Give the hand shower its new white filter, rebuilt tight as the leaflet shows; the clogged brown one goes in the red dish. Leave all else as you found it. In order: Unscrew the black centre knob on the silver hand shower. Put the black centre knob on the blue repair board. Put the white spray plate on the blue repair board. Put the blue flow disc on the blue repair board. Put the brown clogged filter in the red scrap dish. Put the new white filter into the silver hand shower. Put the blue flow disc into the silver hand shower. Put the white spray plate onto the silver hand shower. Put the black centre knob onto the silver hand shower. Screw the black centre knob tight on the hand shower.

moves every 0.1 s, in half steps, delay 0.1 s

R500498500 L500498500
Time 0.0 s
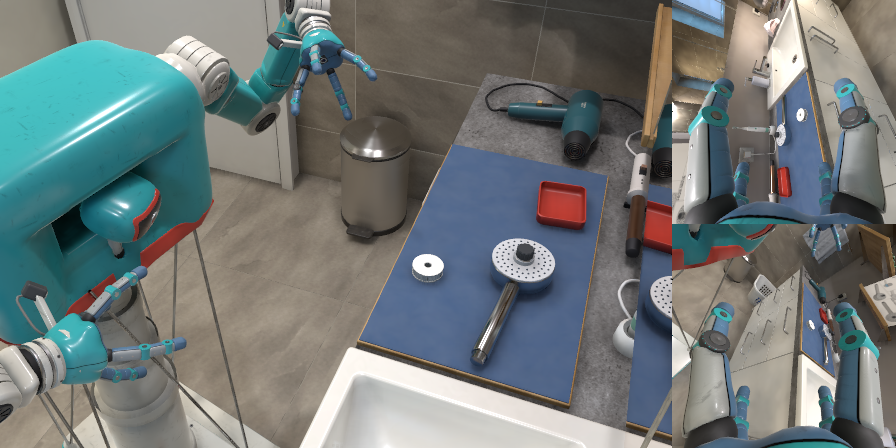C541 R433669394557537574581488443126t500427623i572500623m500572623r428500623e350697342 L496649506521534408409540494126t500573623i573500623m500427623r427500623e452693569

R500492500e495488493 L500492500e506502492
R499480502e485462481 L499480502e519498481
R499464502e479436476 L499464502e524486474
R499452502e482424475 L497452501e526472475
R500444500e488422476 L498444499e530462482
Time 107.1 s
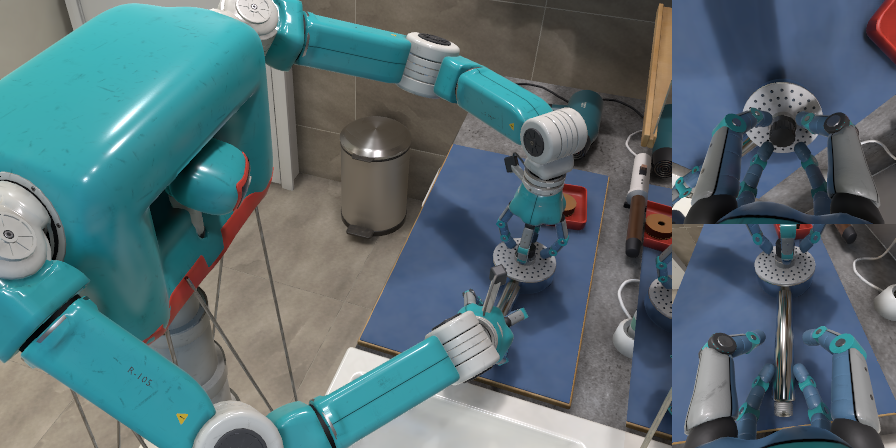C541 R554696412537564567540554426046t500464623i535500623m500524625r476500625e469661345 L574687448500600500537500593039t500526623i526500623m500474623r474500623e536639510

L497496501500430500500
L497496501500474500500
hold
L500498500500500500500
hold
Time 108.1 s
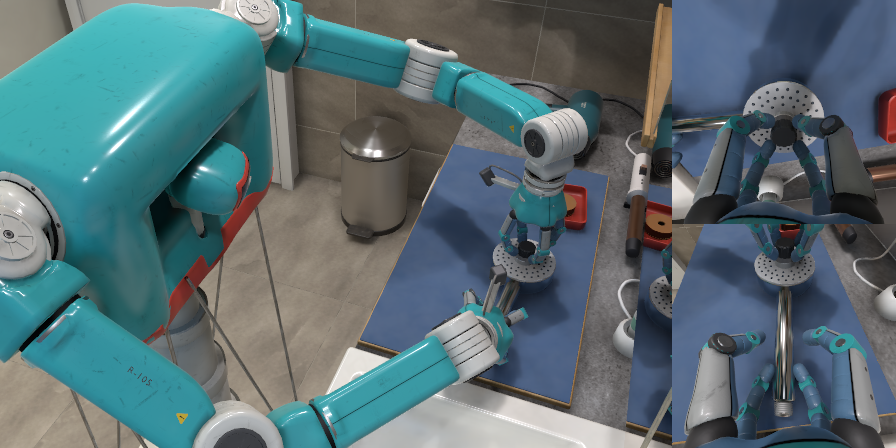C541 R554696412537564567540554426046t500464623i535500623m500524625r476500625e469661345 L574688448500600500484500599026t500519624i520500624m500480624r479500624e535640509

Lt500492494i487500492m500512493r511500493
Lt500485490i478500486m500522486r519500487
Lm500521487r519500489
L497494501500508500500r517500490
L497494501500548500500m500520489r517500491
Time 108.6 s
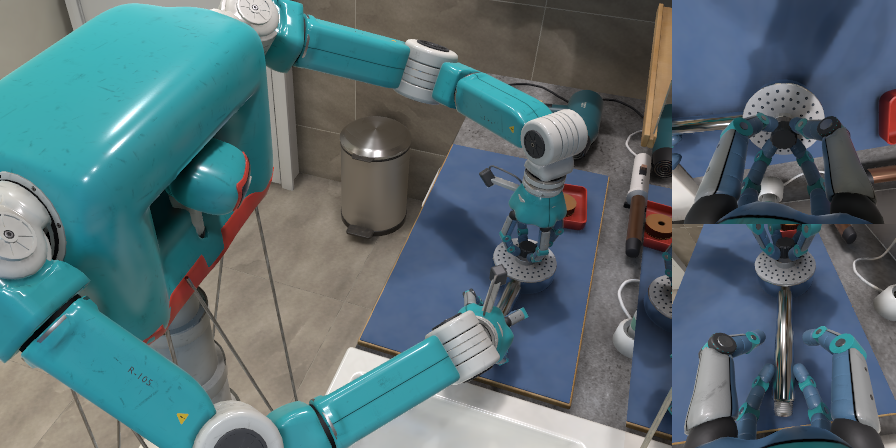C541 R554696412537564567540554426046t500464623i535500623m500524625r476500625e469661345 L574688448500600500485500599022t500518622i518500623m500483622r483500622e535641509

L499494502498592499500
L500494500498614499500
L500494500500618500500
L497496501500620500500
L497496501498620499500
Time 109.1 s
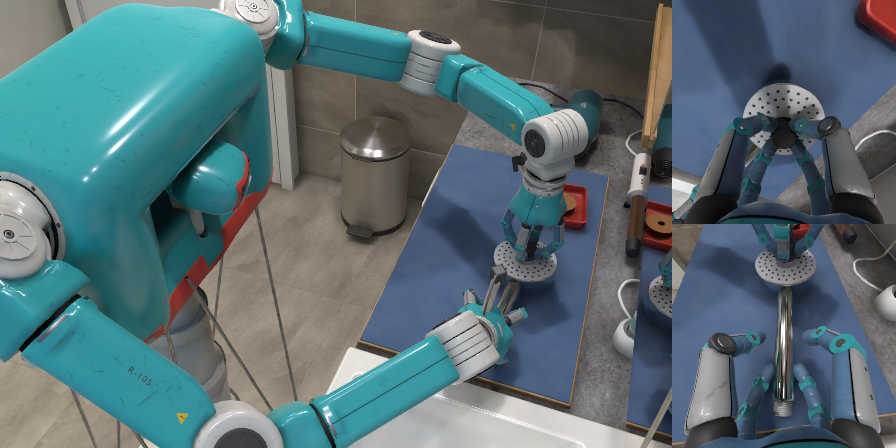C541 R554696412537564567540554426046t500464623i535500623m500524625r476500625e469661345 L574688448499600500567500574022t500517622i518500623m500483622r483500622e536637510

L497494501498620499500
L497494501501618498500
L497496501501618498500
L500496500500620500500
L500496500500620500500
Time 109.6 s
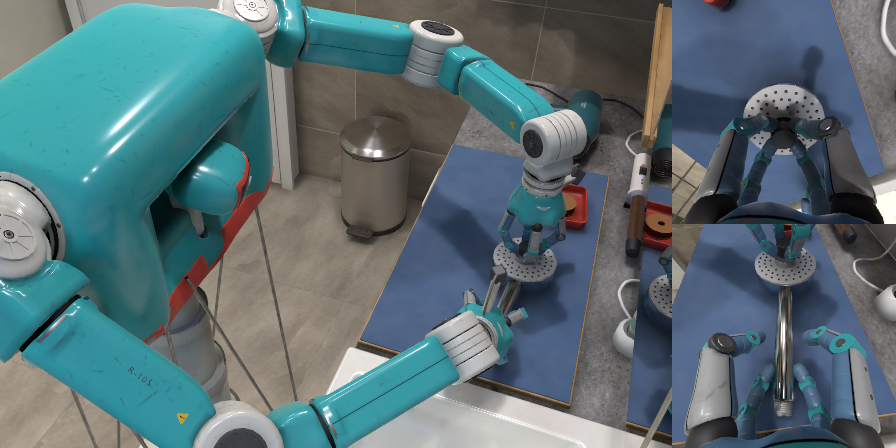C541 R554696412537564567540554426046t500464623i535500623m500524625r476500625e469661345 L574688448500600500596500473022t500517622i518500623m500483622r483500622e537633511

L497494501498618499500
L497494501498618499500
L499496502500620500500
L499496502500620500500
L497496501500618500500e500500500
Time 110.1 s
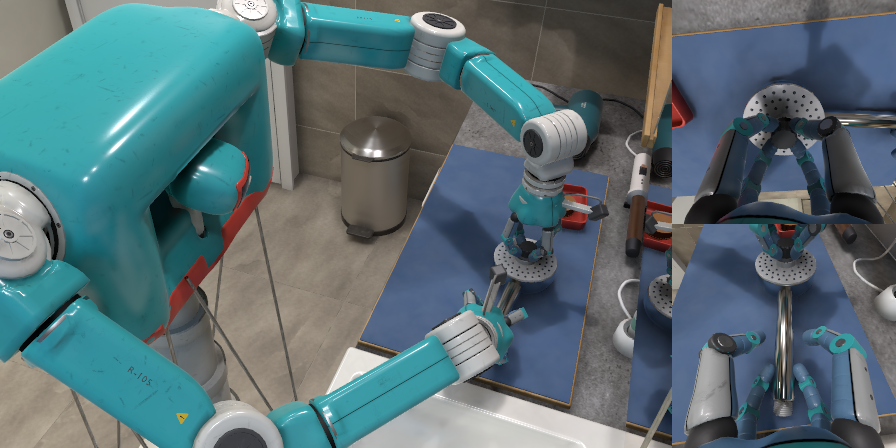C541 R554696412537564567540554426046t500464623i535500623m500524625r476500625e469661345 L574688448500600500519500402022t500518622i518500623m500483622r483500622e538630511

L497494501500618500500i479501488m501520488r516501491
L497496501500620500500
L500496500498620499500
L498496499498620499500
L497494501500618500500i479501488m501520489r516501492
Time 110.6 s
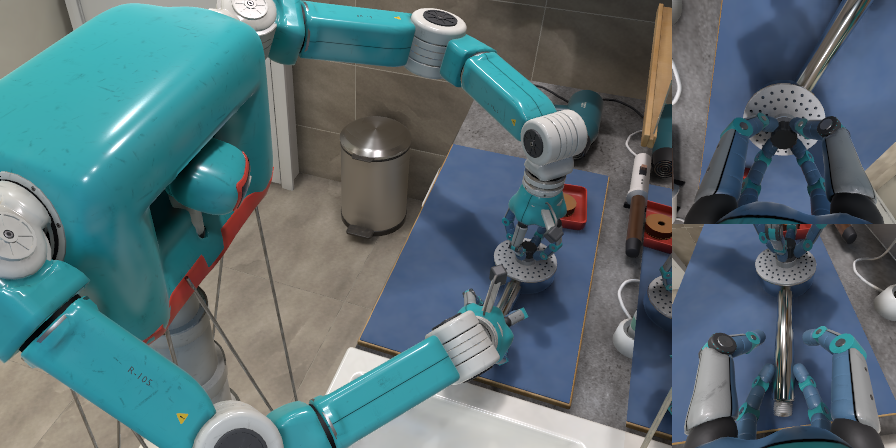C541 R554696412537564567540554426046t500464623i535500623m500524625r476500625e469661345 L574688448500600500421500439021t500518622i518500622m500483622r483500622e538629511

L497496501501618498500
L498496499501620498500
L497494501500620500500
L497494501500620500500
L499496502500610500500i479501488m501520489r516501492
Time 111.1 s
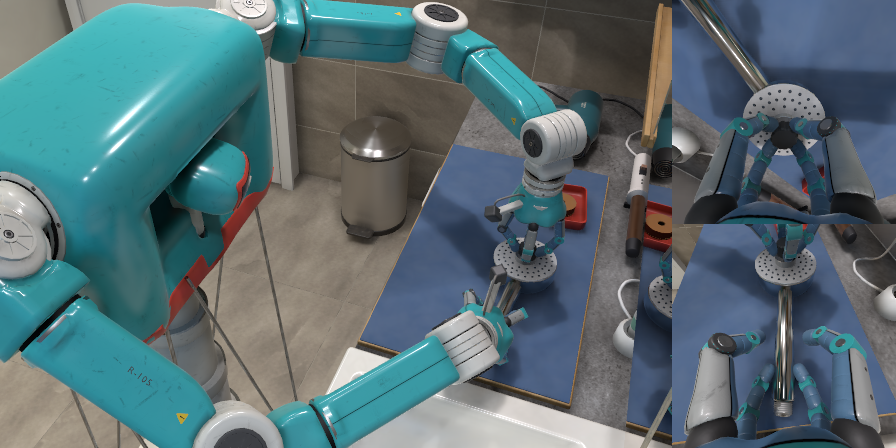C541 R554696412537564567540554426046t500464623i535500623m500524625r476500625e469661345 L574688448500600500410500543021t500518622i518500622m500483622r483500622e539626511

L500496500500570500500i479501488m501520489r516501492
L498496499500526500500i479501488m501520489r516501492
Li479501488m501520489r516501492
L497496501i479501488m501520489r516502492
Lt500489494i484501491m501515492r512501494
L497494501t500496499i494500498m500505498r504500499
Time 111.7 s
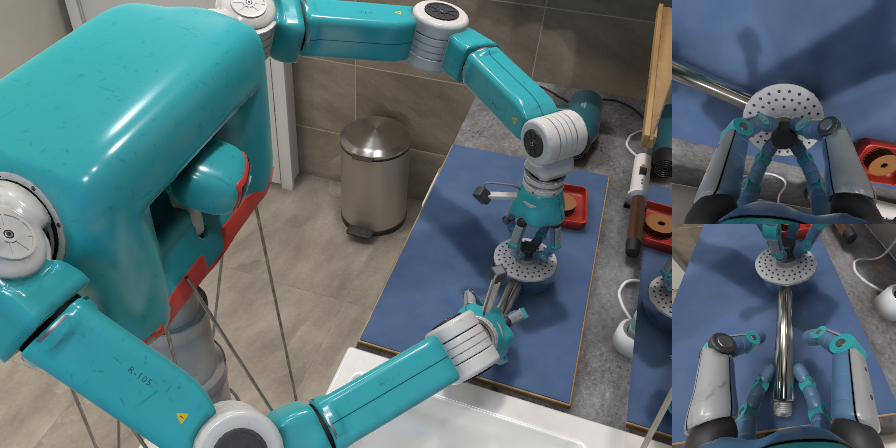C541 R554696412537564567540554426046t500464623i535500623m500524625r476500625e469661345 L574688448500600500435500576022t500518622i518500622m500483622r483500622e539626511

Lt500501500i501500500m500499500r499500500
Lt500502500i502500500m500498500r498500500
Lt500503500i503500500m500497500r497500500
Lt500504500i504500500m500496500r496500500
L500496500500492500500t500505500i505500500m500495500r494500500
L499498502500452500500i505500500m500495500
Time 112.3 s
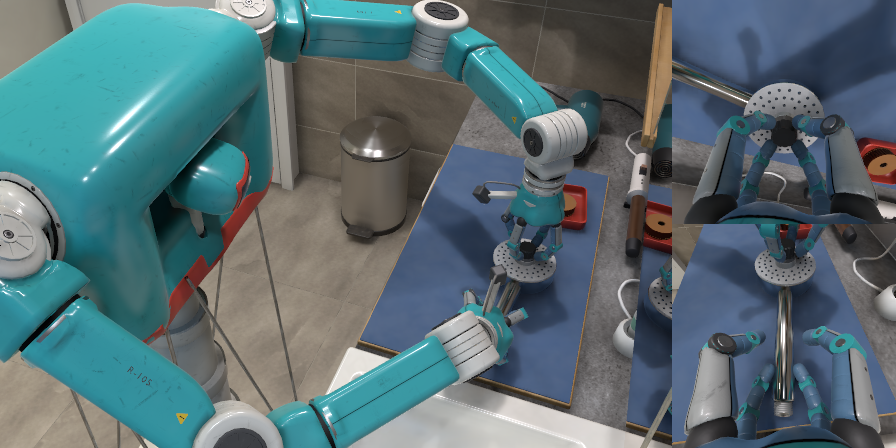C541 R554696412537564567540554426046t500464623i535500623m500524625r476500625e469661345 L574688448500600500434500576031t500522623i522500623m500478623r478500622e539625511

L497498501500408500500t500503500
L497498501500386500500
L497498501500382500500
L497498501500380500500r500500501
L497498501500380500500
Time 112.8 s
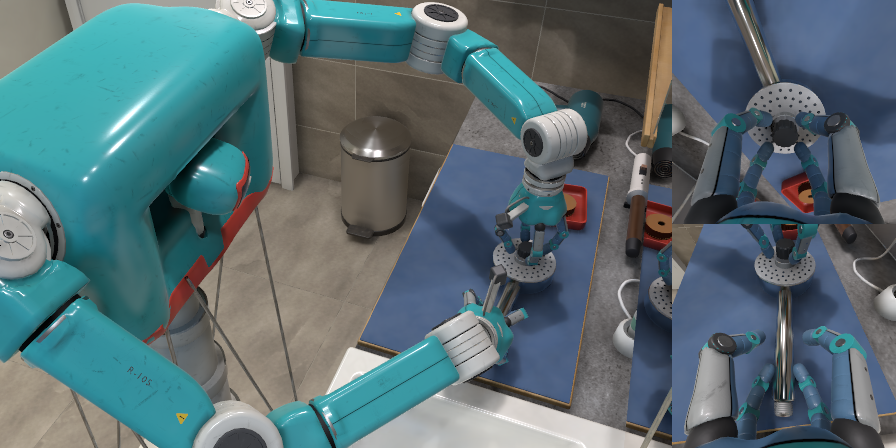C541 R554696412537564567540554426046t500464623i535500623m500524625r476500625e469661345 L574688448500600500400500497038t500526623i526500623m500474623r474500622e539626511

L499496502500382500500
L499496502500382500500
L500496500500380500500
L497498501500380500500e498514499
L497498501500380500500
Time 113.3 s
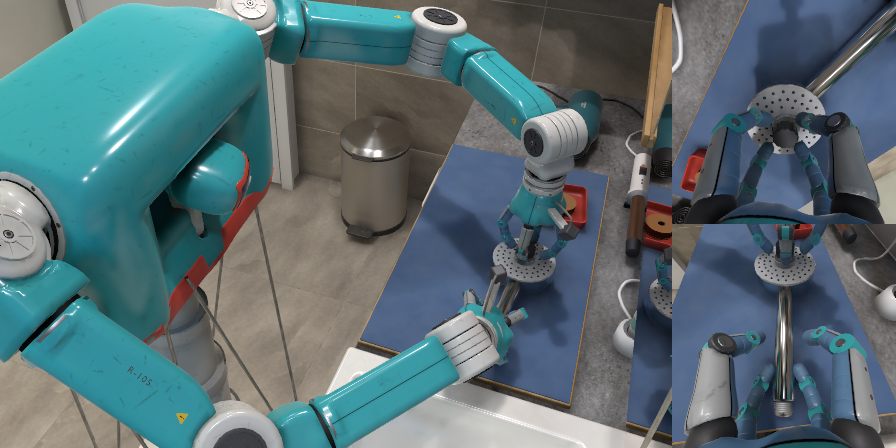C541 R554696412537564567540554426046t500464623i535500623m500524625r476500625e469661345 L574688448500600500458500409038t500526623i526500623m500474623r474500623e538628511

L497498501500382500500
L500496500500382500500
L497496501500380500500
L497498501500380500500
L497498501500382500500
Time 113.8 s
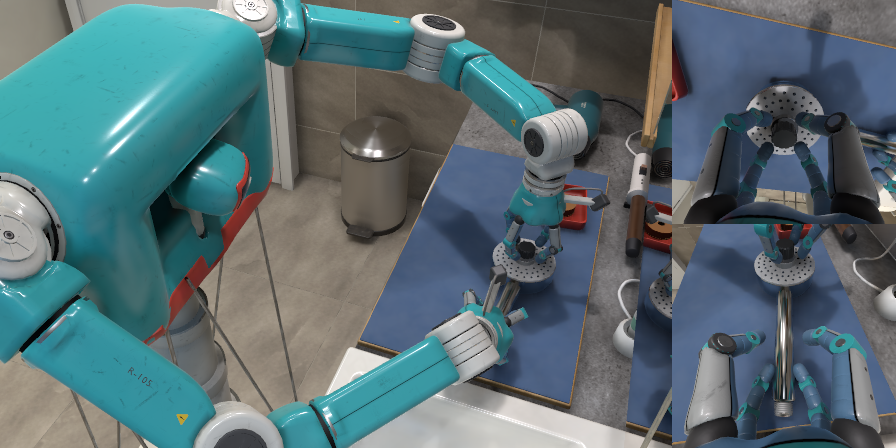C541 R554696412537564567540554426046t500464623i535500623m500524625r476500625e469661345 L574688448500600500563500422038t500526623i526500623m500474623r474500623e538631511

L498496499500382500500
L497496501500380500500e496516498
L499498502500380500500
L499498502500382500500
L498496499500382500500
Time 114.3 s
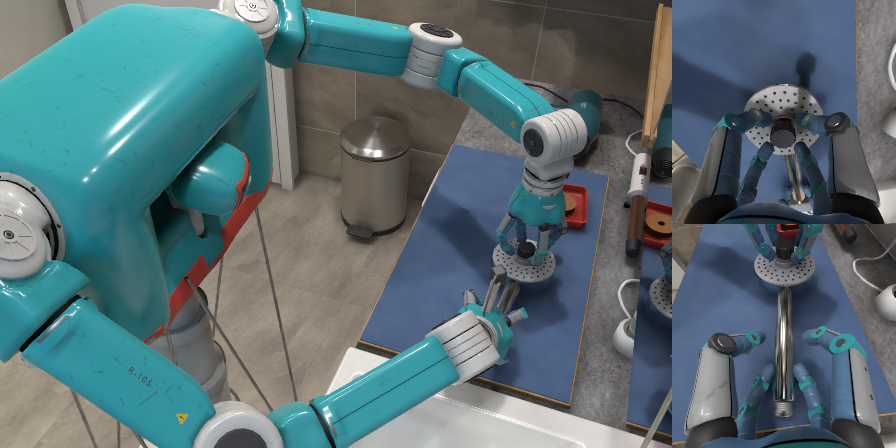C541 R554696412537564567540554426046t500464623i535500623m500524625r476500625e469661345 L574688448500600500598500521038t500526623i526500623m500474623r474500623e537634511

L498498499500380500500
L497498501500380500500
L499496502500382500500
L497496501500382500500e494522495
L497498501500388500500
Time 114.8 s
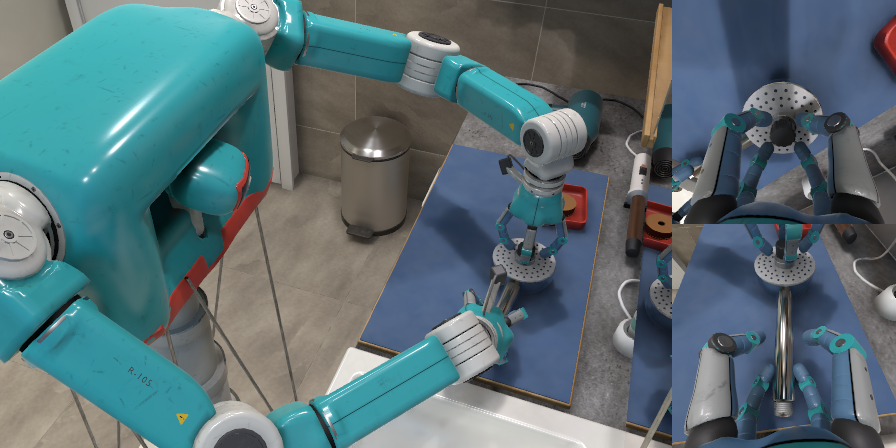C541 R554696412536564567540554426046t500464623i535500623m500524625r476500625e469661345 L574688448500600500526500597038t500526623i526500623m500474623r474500623e536638510

L497498501500430500500
L499496502500474500500
hold
hold
L497498501t500496500i496500500m500503500r505500500
L496498500t500488500i488500500m500511500r512500500
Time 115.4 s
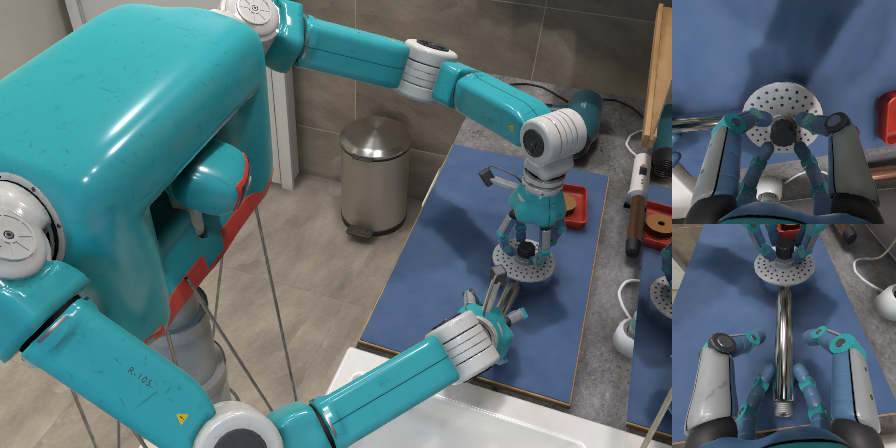C541 R554696412536564567540554426046t500464623i535500623m500524625r476500625e469661345 L574688448500600500483500599038t500526623i526500623m500474623r474500623e535641510

Lr512500500
Lt500494500i492500500m500510500r506500499
L498498499t500498499i498500499m500501499
Lt500490495i486500493m500512494r515500492
Lt500482490i475500485m500523486r526500485
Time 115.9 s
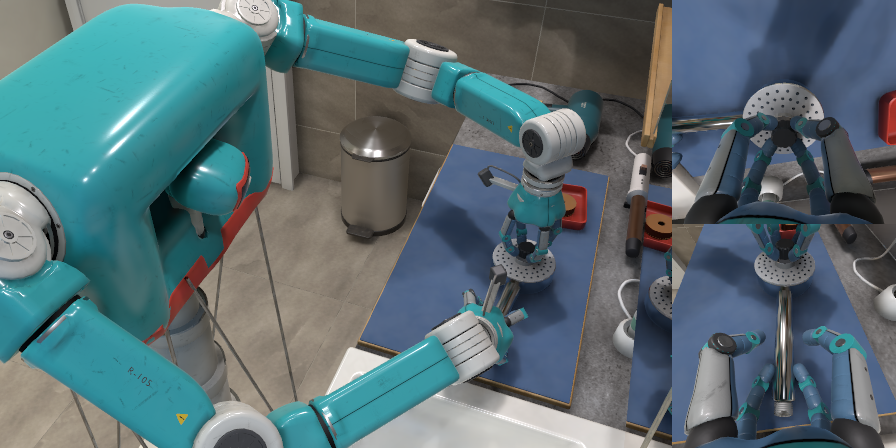C541 R554696412537564567540554426046t500464623i535500623m500524625r476500625e469661345 L573688448500600500484500599024t500519624i519500624m500481624r481500624e535641510

L497498501500508500500t500477486i469500479m500530480r533500478
L497496501500550500500
L498496499500594500500
L498496499500614500500r531500479
L498496499500618500500
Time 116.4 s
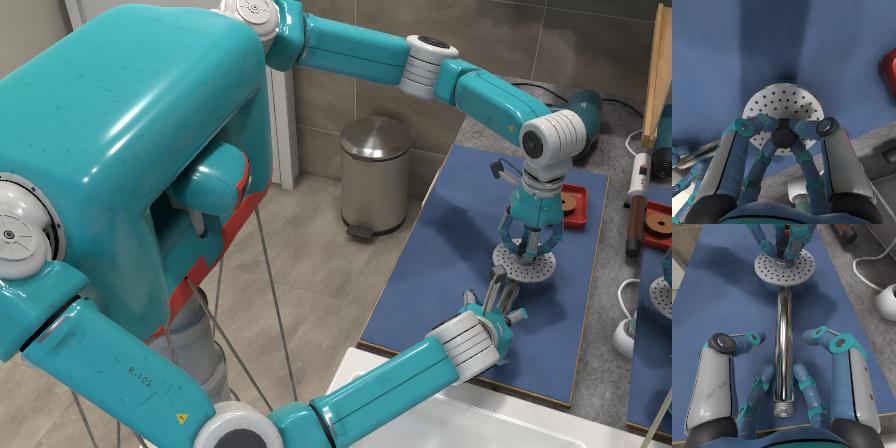C541 R554696412536565567540554426046t500464623i535500623m500524625r476500625e469661344 L573688448500600500530500596021t500517623i517500623m500483622r483500623e536639510

L497496501500620500500
L497496501498620499500
L498496499500618500500
L498496499500618500500
L498496499500620500500
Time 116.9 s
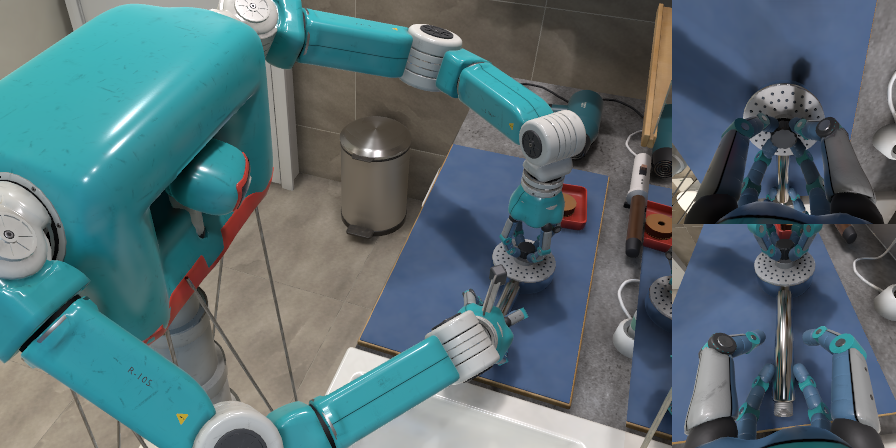C541 R554696412536565567540554426046t500464623i535500623m500524625r476500625e469661344 L573688448500600500599500517021t500517623i517500623m500483622r483500623e537635511

L497496501500620500500
L497496501500620500500
L498496499500620500500
L500496500498618499500
L500496500498618499500
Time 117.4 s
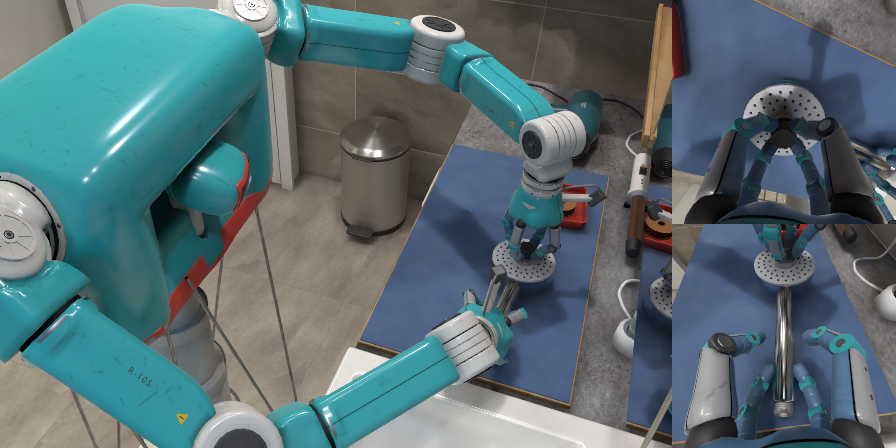C541 R554696412536565567540554426046t500464623i535500623m500524625r476500625e469661344 L573688448500600500559500419021t500517623i517500623m500483622r483500623e538631511

L497496501500620500500
L497496501500620500500
L497496501500620500500
L497496501500620500500
L497496501500620500500
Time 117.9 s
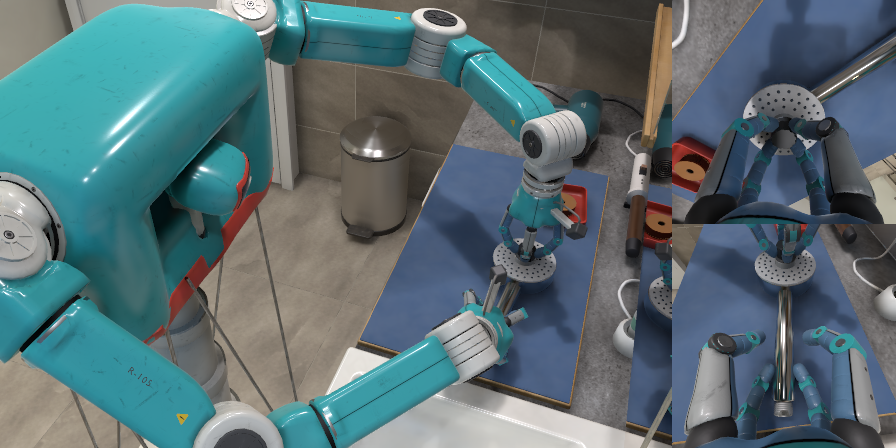C541 R554696412536564567540554426046t500464623i535500623m500524625r476500625e469661345 L573688448500600500455500411021t500517623i517500623m500483622r483500623e538629511

L498496499500618500500
L498496499500618500500
L497496501498620499500
L497496501498620499500
L497496501500620500500
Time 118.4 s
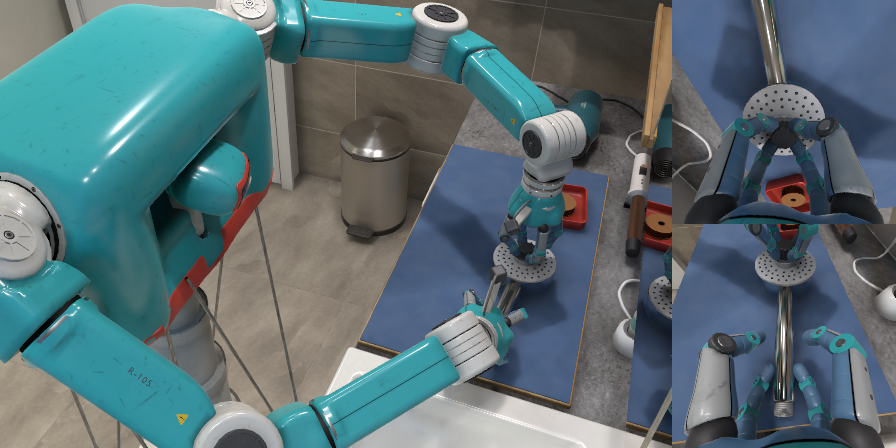C541 R554696412536564567540554426046t500464623i535500623m500524625r476500625e469661344 L573688448500600500400500500021t500517623i517500623m500483622r483500623e539627512

L498496499500620500500
L498496499500612500500
L498496499500570500500
L498496499500526500500
hold
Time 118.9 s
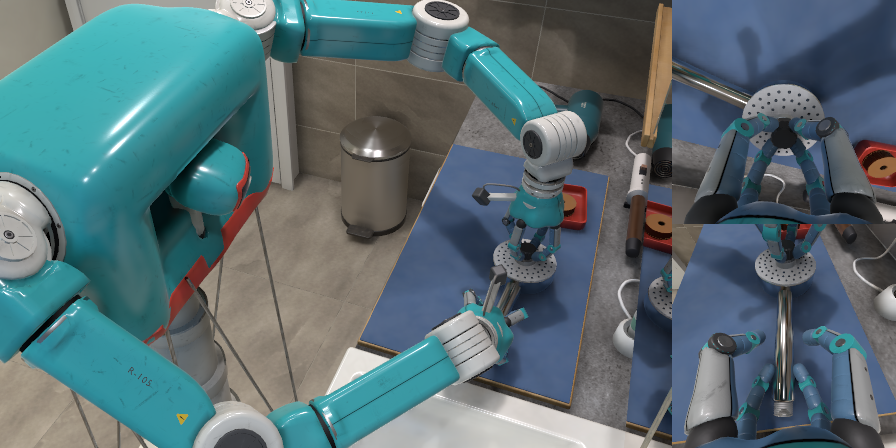C541 R554696412536565567540554426046t500464623i535500623m500524625r476500625e469661344 L574688448499600500435499576021t500517623i517500623m500483622r483500623e539625511

hold
L497494501t500483491i476500486m500523487r524500486
Lt500494497i491500496m500508496r509500496
Lt500501500i501500500m500499500r499500500
Lt500502500i502500500m500498500r498500500
Lt500503500i503500500m500497500r497500500
L497496501500492500500t500504500i504500500m500496500r497500500
L497496501500450500500t500507500i507500500m500493500r493500499
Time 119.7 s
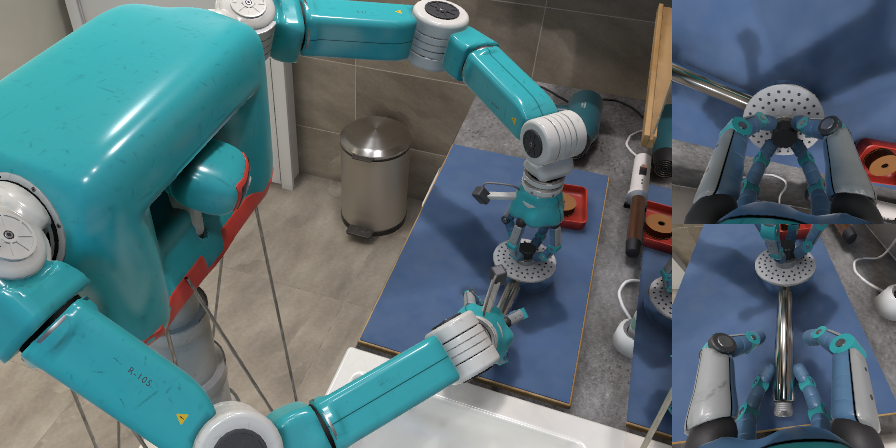C541 R554696412537564567540554426046t500464623i535500623m500524625r476500625e469661344 L573688448499600500435500576027t500520623i520500623m500480623r479500624e539625511

L499498502500406500500t500505500m500495500
L499498502500386500500i504500500r496500500e497514501
L497498501500382500500
L497498501500380500500
L499496502500380500500
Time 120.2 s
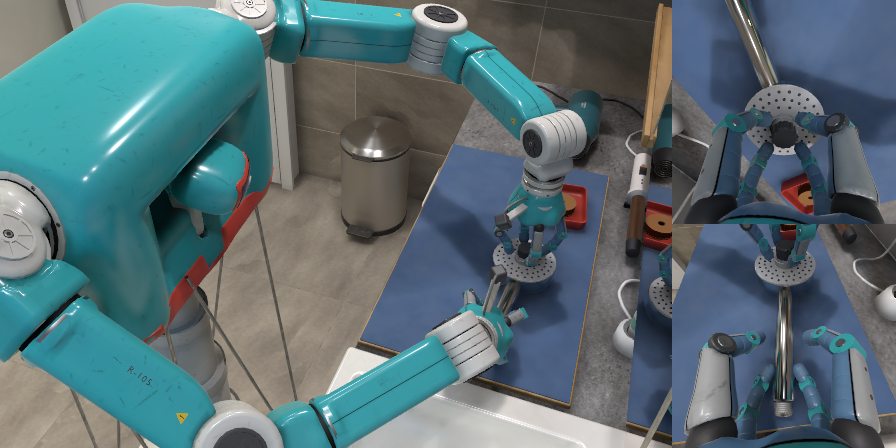C541 R554696412537564567540554426046t500464623i535500623m500524625r476500625e469661345 L573688448500600500400499497038t500526623i526500623m500474623r474500623e539627511

L499496502500382500500
L497498501500382500500
L498498499500380500500
L497498501500380500500
L499496502500382500500
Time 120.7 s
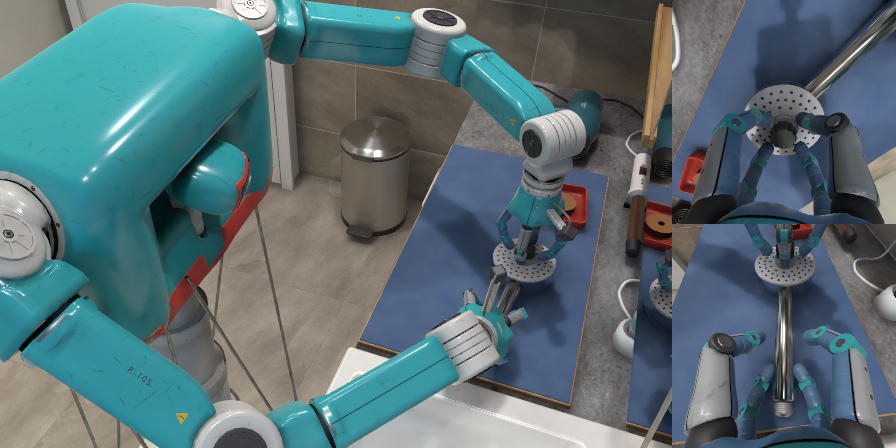C541 R554696412536564567540554426046t500464623i535500623m500524625r476500625e469661345 L573688448500600500458500409038t500526623i526500623m500474623r474500623e538629512

L499496502500382500500
L498498499500380500500
L498498499500380500500
L497496501500380500500
L497498501500382500500
